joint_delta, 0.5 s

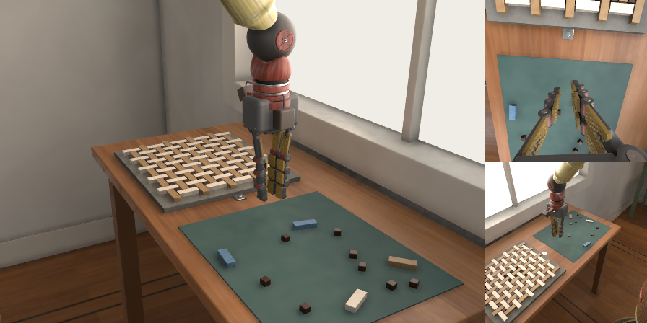R joints 18 36 30 76 1 38 85, 652 -195 67, 1 0 -100, 97 -23 1, 21. Torso joints 249. Camera -22 -734 469, 69 62 -38, 67 -74 0

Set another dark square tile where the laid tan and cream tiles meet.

R569507512505494481413500
